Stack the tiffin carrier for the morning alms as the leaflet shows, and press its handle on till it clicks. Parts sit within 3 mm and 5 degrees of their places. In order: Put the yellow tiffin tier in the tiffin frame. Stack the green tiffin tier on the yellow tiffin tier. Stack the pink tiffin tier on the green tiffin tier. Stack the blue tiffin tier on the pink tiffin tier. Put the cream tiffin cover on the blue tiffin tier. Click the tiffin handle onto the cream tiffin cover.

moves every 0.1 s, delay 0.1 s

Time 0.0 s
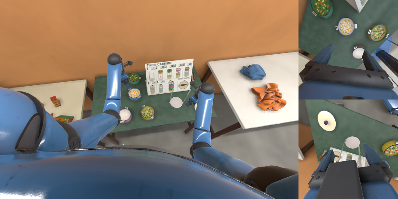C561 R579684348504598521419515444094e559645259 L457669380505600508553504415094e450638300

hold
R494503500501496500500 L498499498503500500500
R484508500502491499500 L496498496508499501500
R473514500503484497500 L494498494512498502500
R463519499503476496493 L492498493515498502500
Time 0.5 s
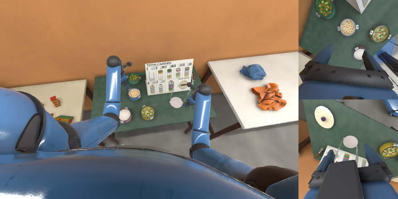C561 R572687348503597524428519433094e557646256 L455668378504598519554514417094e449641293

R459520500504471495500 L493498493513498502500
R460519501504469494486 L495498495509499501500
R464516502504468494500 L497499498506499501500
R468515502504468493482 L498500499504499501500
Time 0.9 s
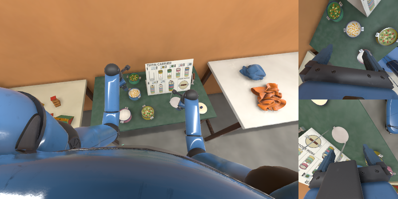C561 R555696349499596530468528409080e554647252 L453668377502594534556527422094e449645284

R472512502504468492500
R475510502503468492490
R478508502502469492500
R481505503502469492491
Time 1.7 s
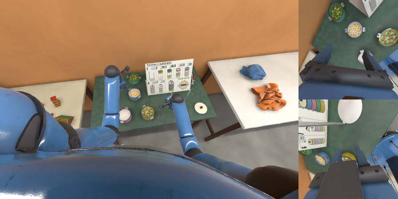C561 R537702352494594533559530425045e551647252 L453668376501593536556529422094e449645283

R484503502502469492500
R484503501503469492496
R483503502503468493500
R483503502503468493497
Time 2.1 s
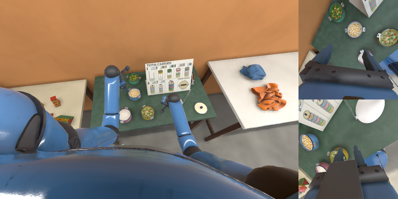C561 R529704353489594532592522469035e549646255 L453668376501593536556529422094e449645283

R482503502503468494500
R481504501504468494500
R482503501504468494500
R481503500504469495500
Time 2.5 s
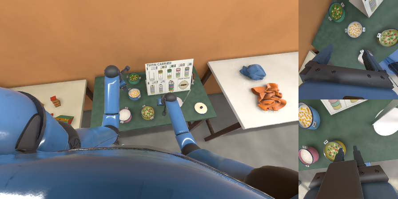C561 R522705354484594530598513511032e548646257 L453668376501593535556529422094e449645283

R480504501505469496500
R480505501505468496500
R482507501505472496500
R484512501505477498500
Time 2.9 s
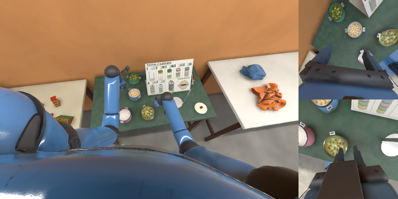C561 R513707355476593527582504556032e546645261 L453668376501593536556529422094e449645283

R489514502503484499500
R494513503502492499500
R497511501
R498508500
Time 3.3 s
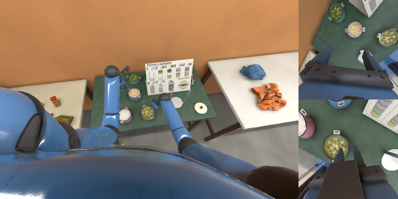C561 R509714355473593526569500572032e545643264 L453668376501593535556529422094e449645283

hold
hold
hold
hold
R500500500
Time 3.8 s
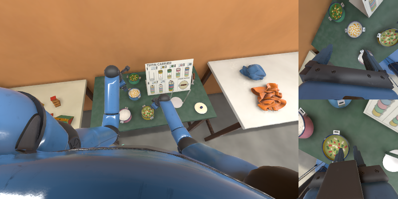C561 R508715356473593526570500572032e544643265 L453668376501593535556529422094e449645283

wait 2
R500501500
R499508502
R498516503
R497521503
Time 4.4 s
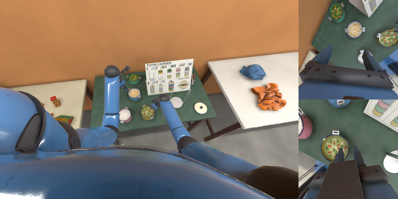C561 R508719357473593526570500572032e544642267 L453668376501593536556529422094e449645283

R496522503
R497516503
R498510501
R499507500
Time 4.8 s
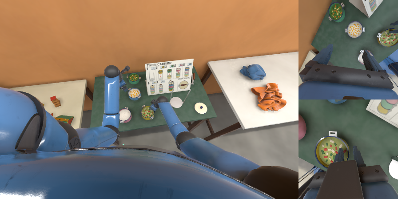C561 R507726358473593526570500572032e542640271 L453668376501593535556529422094e449645282

R500505500
hold
hold
R500499500500500500468
hold
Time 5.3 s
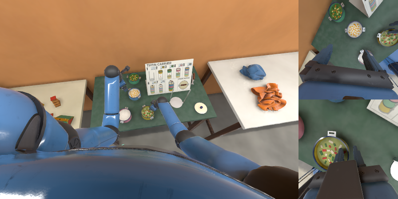C561 R507728358473593526570500572032e542639272 L453668376501593535556529422094e449645283

hold
hold
R500500500
hold
hold
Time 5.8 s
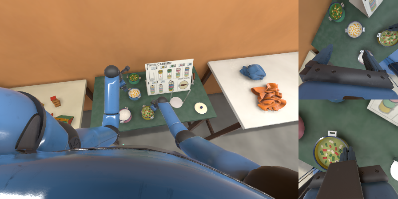C561 R507728358473593526570500572005e542639273 L453668376501593536556529422094e449645283

hold
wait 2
R500490500
R501480498500501500500
R505472492500506501500
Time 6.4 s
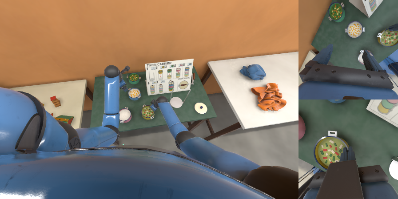C561 R507723357474593526570499571005e543641269 L453668376501594535556529422094e449645282

R511469483500512501500
R517472474500519500500
R522478468500524501500
R524484469500527501500
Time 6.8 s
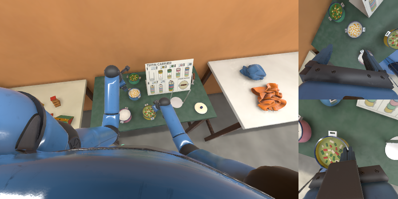C561 R512713349480593532584499554005e546646257 L453668376501594535556529422094e449645283

R524487474499527501500
R521488480499523501500
R516489485500518501500
R511492490500512500500
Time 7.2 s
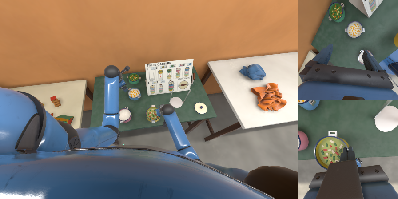C561 R523707337493593537598501517005e551649239 L453668376501593535556529422094e449645283

R507494493500508500500
R504496495500505501500
R502497497500503501500
hold
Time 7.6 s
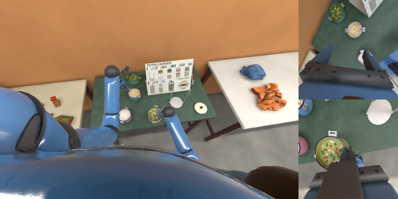C561 R525705335496593537600501509005e552649237 L453668376501593535556529422094e449645283

R500498499
R500498500500500501500
hold
B500500501
B504504510
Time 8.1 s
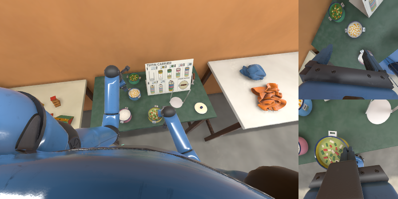C561 R525705335496593537600501508005e552649237 L453668376501593535556529422094e449645282

B512512525
B519520541
B524526554
B526529561
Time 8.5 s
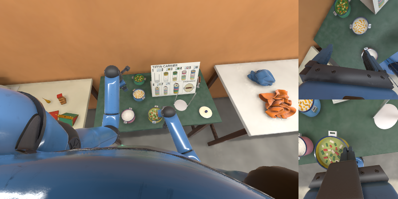C561 R524705336496592538600501508005e549649242 L452667377501593536556530422094e445646285

B527530562
B524527557
B520521547
B513514532
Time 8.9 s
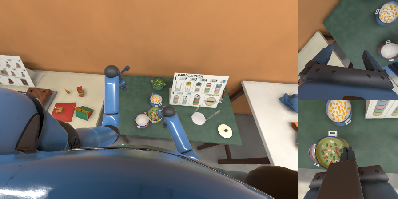C561 R526705334496593537600501508005e553649235 L453668376501594535556528422094e450645281

B506506514
B501501503
B500500501
B501501503
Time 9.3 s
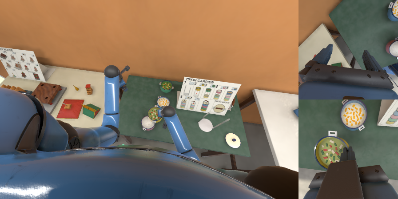C561 R525705335496593537600501508005e552649237 L453668376501594535556529422094e449645283

B503502505
B503503506
B504504507
B504504509
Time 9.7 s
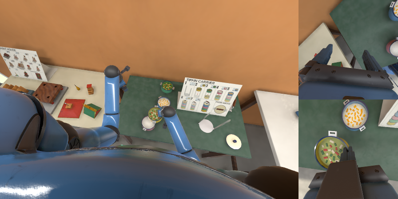C561 R525705335496593537600501508005e552649237 L453668376501594535556529422094e449645283

B505505510
B505505511
B505505512
B505506513
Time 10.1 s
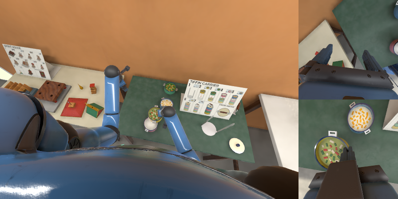C561 R525705335496593537600501508005e551649238 L453668377501593536556529422094e448646283

B506507514
B507507514
B507507515
B507507516
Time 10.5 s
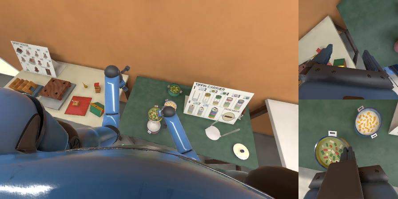C561 R525705335496593537600501508005e552649237 L453668376501593535556529422094e448645283

B507507516
B508507516
B508507517
B507508517
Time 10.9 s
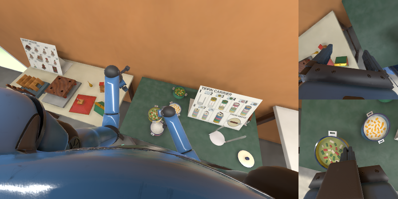C561 R525705335496593537600501508005e551649238 L453668376501593536556529422094e448645283

B507508516
B507507516
B507507516
B507507515
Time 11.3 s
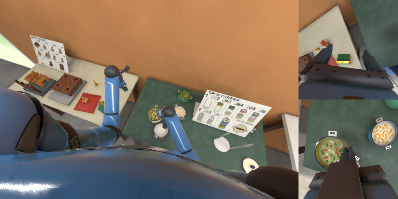C561 R525705335496593537600501508005e552649237 L453668376501594535556529422094e449645283

R500499499 B507507515
B506506514
B506506513
B506505512
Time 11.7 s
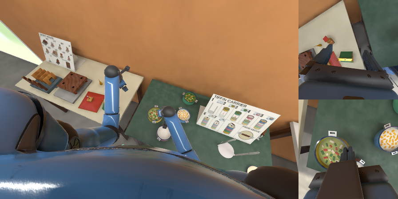C561 R525705335496593537600501508005e552649236 L453668376501594535556529422094e449645282

B505505511
B504505510
B504504509
B503503507
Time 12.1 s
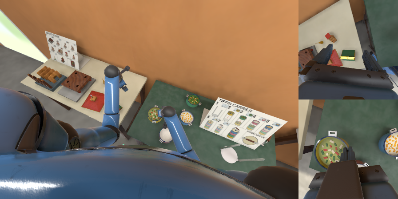C561 R525705335496593537600501508005e552649236 L453668376501594535556529422094e449645282

B503503506
B502502505
B501501504
hold
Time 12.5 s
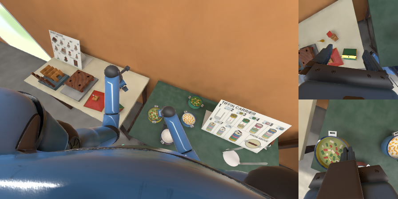C561 R525705335496593537600501508005e552649236 L453668376501594535556529422094e449645282

hold
hold
hold
hold
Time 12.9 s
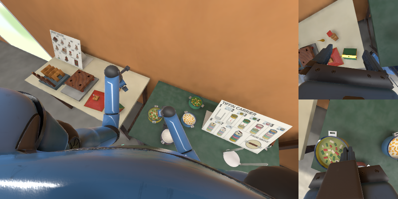C561 R525705335496593537600501508005e552649237 L453668376501593535556529422094e449645283

hold
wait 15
B500500509
B500500525
B500500540
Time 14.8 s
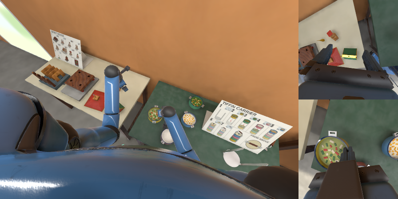C561 R525705335496593537600501508005e552649237 L453668376501593535556529422094e449645283

B500500545
B500500540
B500500525
hold
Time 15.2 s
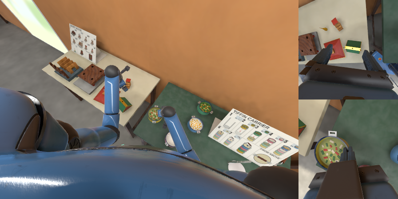C561 R525705335496593537600501508005e552649236 L453668376501594535556529422094e449645282

hold
hold
hold
hold
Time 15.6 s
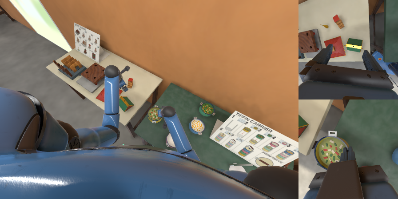C561 R525705335496593537600501508005e551649237 L453668376501593536556529422094e449645283

hold
R510494495500505501500
R523489490500511501500
R536485484500518501500
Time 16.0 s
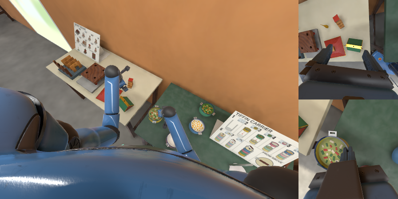C561 R529703333498593537600501503005e553649233 L453668376501594535556529422094e449645282

R546481479500523500500
R551478477500524500500
R553477476500525501500
R553477476500525500500
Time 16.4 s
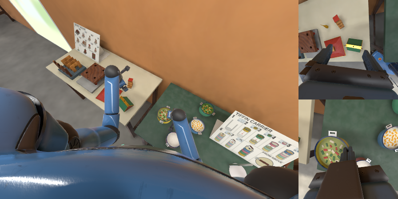C561 R548695324510593536595502470005e554649223 L453668376501593536556529422094e449645283

R552478477500525500500
R553478477500524500500
R554477476500523500500
R553476476501522500500
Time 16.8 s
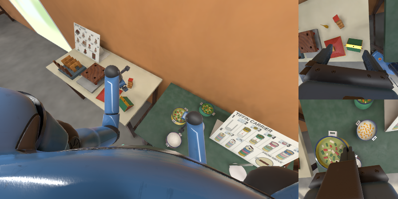C561 R572686313522593530578502437005e551648217 L453668376501593535556529422094e449645283

R553476475501521500500
R553477475500520500500
R553477476500520500500
R552477477500519499500
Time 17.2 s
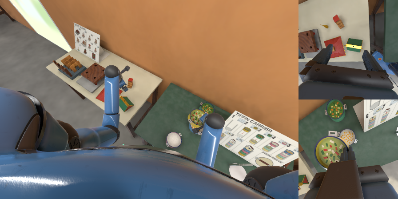C561 R595676302529593522554503416005e547648221 L453668376501593536556529422094e449645283

R552477476500518499500
R552479472500519500500
R550481468501520500500
R548484463501521499500
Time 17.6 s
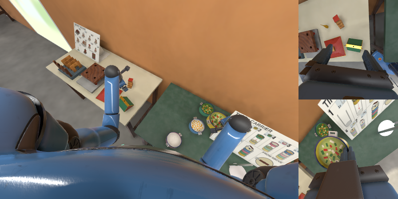C561 R617667289534593513528503404005e550649230 L453668376501593535556529422094e449645282

R546487459500522499500
R543491455500523500500
R539495452500524500500
R536499449500525499500
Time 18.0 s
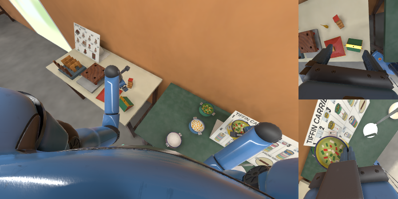C561 R636662270537593501494503400005e556649235 L453668376501593535556529422094e449645283

R532502448500524499500
R528504448501523499500
R523505452501521499500
R516504464500516499500
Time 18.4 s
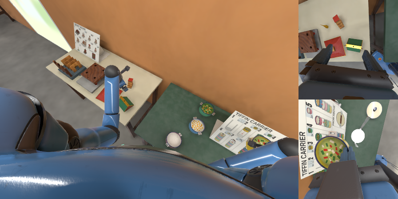C561 R648664250535593489463503407005e560649235 L453668376501593535556529422094e449645283

R510503476500511500500
R506502484500507500500
R504500489500505499500
hold
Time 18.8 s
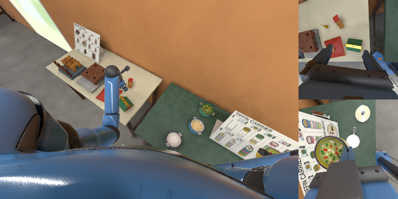C561 R653666237533593483446503416005e564649235 L453668376501593536556529422094e449645283

R500499499
hold
R500499500501500499500
hold
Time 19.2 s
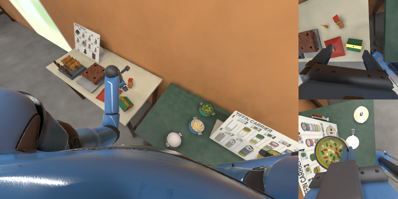C561 R653666236533593482444504417005e564649235 L453668376501593536556529422094e449645283

hold
R499498500
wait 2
R495500489
R490502477
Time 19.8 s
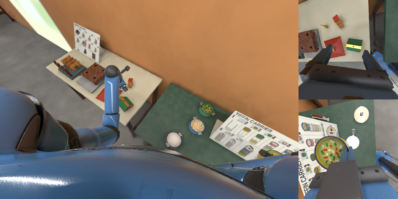C561 R652666234533593482444504417005e562649234 L453668376501593535556529422094e449645283

R486506468501500500500
R484510465502500500500
R488516475
R495520489
